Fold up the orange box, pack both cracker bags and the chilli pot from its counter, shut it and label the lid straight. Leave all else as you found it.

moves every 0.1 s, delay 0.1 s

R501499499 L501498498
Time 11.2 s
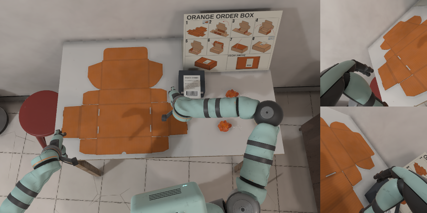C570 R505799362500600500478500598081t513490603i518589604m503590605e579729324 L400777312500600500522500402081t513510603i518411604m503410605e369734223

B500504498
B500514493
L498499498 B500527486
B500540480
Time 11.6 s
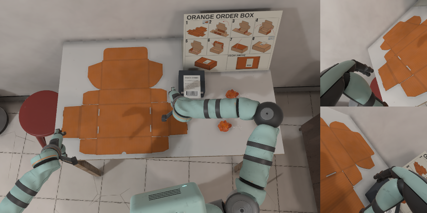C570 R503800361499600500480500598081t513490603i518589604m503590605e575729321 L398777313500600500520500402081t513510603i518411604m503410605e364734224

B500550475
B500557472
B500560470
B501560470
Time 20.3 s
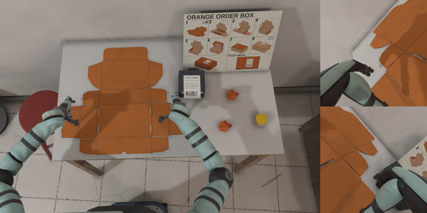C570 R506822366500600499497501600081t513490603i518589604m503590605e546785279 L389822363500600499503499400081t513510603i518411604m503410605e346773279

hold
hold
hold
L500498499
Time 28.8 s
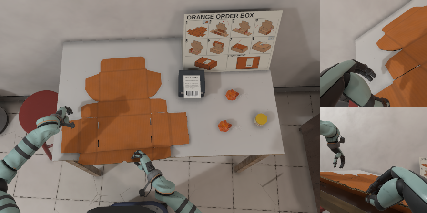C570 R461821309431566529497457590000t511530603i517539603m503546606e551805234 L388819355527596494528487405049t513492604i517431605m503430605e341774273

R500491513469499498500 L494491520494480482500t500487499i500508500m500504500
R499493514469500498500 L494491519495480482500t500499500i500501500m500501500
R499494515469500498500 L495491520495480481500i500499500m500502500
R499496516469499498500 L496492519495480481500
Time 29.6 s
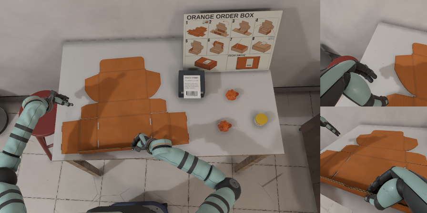C570 R460818321435567464496544590000t512530603i518539603m504546606e551784276 L386813373575565511557445439043t513489604i517433605m504433605e349774281

R499493510 L509501508495480481500
R500473501509500501500 L510502507495481481500
R500458495525500502500 L512502505495481482500
R500451495522500501500 L512503504495482483500
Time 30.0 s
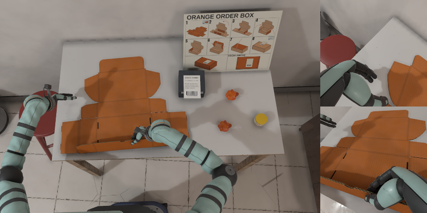C570 R460811324435564459497551586000t512530603i518539603m504544605e552778279 L391814378585543530552424462043t513489604i517433605m504433605e353778281

R500450499513499501500 L513506505495485485500
R499451502505499501500 L514512507497491491500
R499452503e499475515 L512513505499496497500
R500451504 L507506501
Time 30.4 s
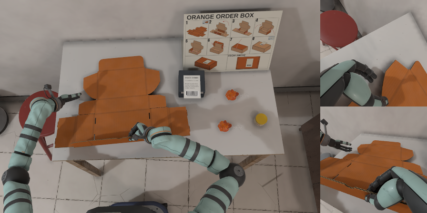C570 R460790325435570471496535594000t512530603i518539603m504544605e555768284 L396818381585530543543413476043t513489604i517433605m504433605e358781282

R500459501
R499478499
hold
R500499499
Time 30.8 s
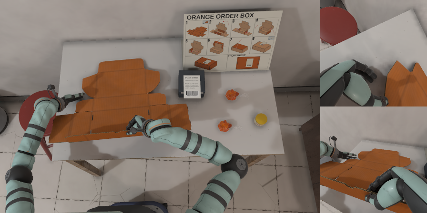C570 R460777326435570470496535593000t512530603i518539603m504544605e554761287 L397819381584530544544413476043t513489604i517433605m504433605e358781282

Rt507527486m501487492
hold
hold
hold
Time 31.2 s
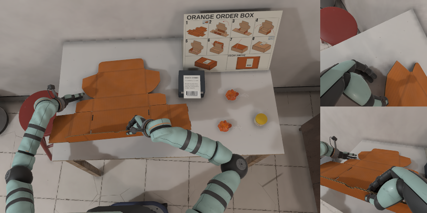C570 R460777326435570470495535593000t512530603i518539603m503544605e555761287 L398819381584530544544413476043t513489604i517433605m504433605e358781282

L500498498
hold
hold
L510498503500499499500
L520499507500498499500
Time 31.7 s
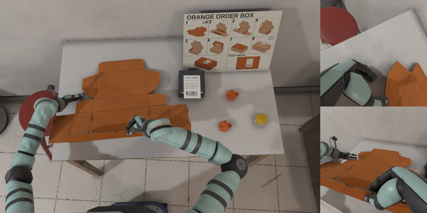C570 R460777326435570470495535593000t512530603i518539603m503544605e555761287 L398819381584530544544413476043t513489604i517433605m504433605e359781283

L524500508500498500500
R501501498501500500500 L522499508501498501500
R501515493509500500500 L513499504
R501530487519500501500 L505498500500499500500
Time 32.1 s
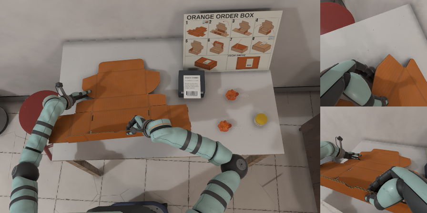C570 R460778326435570472495533594000t513530603i518539603m503543605e555764285 L407820385583530547544413477043t513489604i517433605m504433605e366781286

R501536483524499502500
R501537483524499502500
R501537484524499502500 L503497499
R502537484524500501500 L506497499
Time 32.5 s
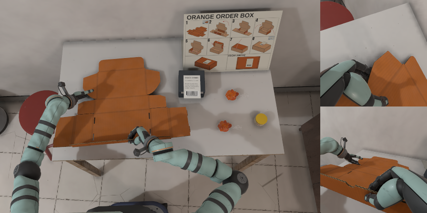C570 R460795320433574497493499600000t513530603i518539603m503542604e558785267 L408820385583530547544413478044t513489604i517432605m504433605e366780286

R502538484524500501500t505527486i498485491m502490493 L507497499
R501538484525499502500 L508496499i501501500
R501538485525499502500
R502535485523500501500t503521491i499488493m502493496
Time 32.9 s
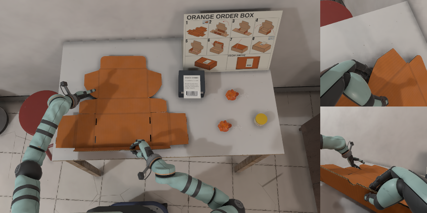C570 R461812314431568522493463592000t514530603i518540603m502541603e555801241 L411819386583530547544413478044t513489604i518432605m504433605e367780287

R501522489515500500500t501508498i499496498m501498499
Rt500499500i500501500m500501500
R500500500t500499500i501501500m499501500
Rt500499500i501502500m499502500
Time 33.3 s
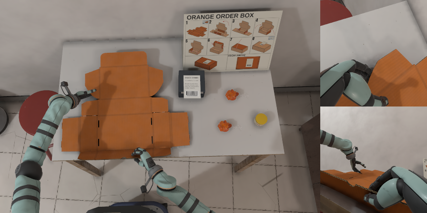C570 R461820311430563534493447584001t514528604i517541604m503542604e551806230 L411819385583530547544413478044t513489604i518432605m504433605e367780287

Rt500499500i501502500m499502500 Li499501500
Rt500495500i501508501m499508500
Rt500490500i500513501m500513501 L500498498i499502500
Rt500492500i500513501m500512501
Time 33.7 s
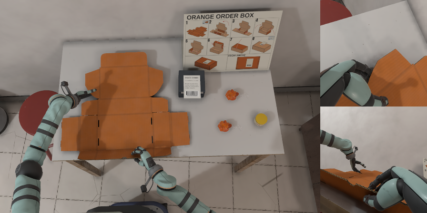C570 R461820311430563534493447584009t513525604i518546604m502547604e551806230 L411819386583530547544413478044t513489604i518432605m504433605e367780287

Rt499497500m501508501
Rm502504501
Ri500502501
hold
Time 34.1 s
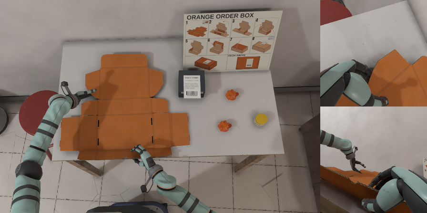C570 R461820311430563534493447584024t513520604i518557605m503557605e551806230 L411819386583530547544413478043t513489604i517433605m504433605e367780287

Rt500501501 Li501501500
R500497497
R501485491498500500500 Li501500500
R501473485496500499500
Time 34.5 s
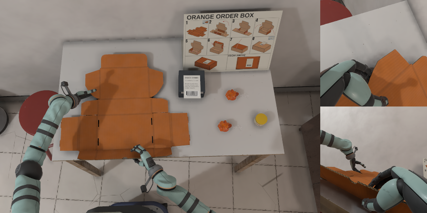C570 R461819310430564534493447585024t513521605i518558606m504558605e552805230 L411819386583530547544413478043t513489604i518433605m504433605e367780287

R498469489492502496500
R496471498487504491500e503492541
R490477514483505485500 Li499501499
R485484528482506479500
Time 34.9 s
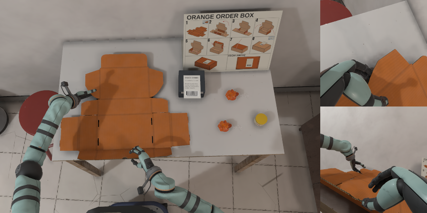C570 R460806309441577524492465593024t513521605i518557606m504558605e552802247 L411819385583530547544413478044t513489604i518432605m504433605e367781287

R480493536486506477500
R477502539490505478500
R477516536493504480500e453491544
R480530531495503482500e464491530 Li500500501
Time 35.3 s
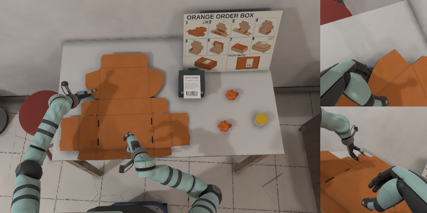C570 R452807324467593513491484598024t513521605i518558606m504558605e530800272 L411819386583530547544413478043t513489604i517433605m504433605e367781287

R487540521497502488500e478496513
R494543511498501494500e492502501 Li501500501
R500536504e499503497
R502526500
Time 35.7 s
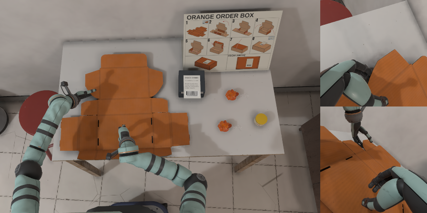C570 R447826332482598508492490599024t513521605i518558606m504558605e524800275 L411819386583530547544413478044t513489604i518432606m504433605e367781287

R502513499501500500500
R501506498 Li500502500
hold
R501505500t500498500 Li500503499
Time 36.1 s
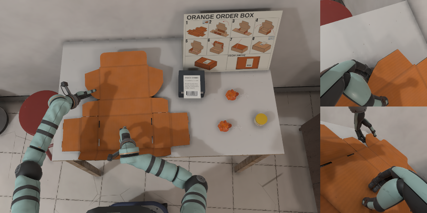C570 R447828332482598509492489599022t513523604i518558606m504558605e524800274 L411819385583530547544413478045t513489604i518431606m504432605e367780287

Rt500497500 Li500504499
L502496499505502499500
Rt500497501 L507492496518506497500
L509486492528510497500
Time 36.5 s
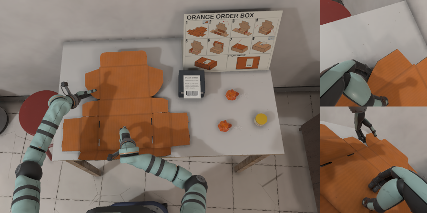C570 R447828332482598509492490599023t513522604i518558606m504558605e524800274 L412818385584526547542414471044t513489604i518431605m504432605e366784284

Rt500496501 L507477486526511501500i499504500
L504471480520511506500i499505500
Rt500496501 L503470474516510507500i499506500
L503473470515509507500i500507500
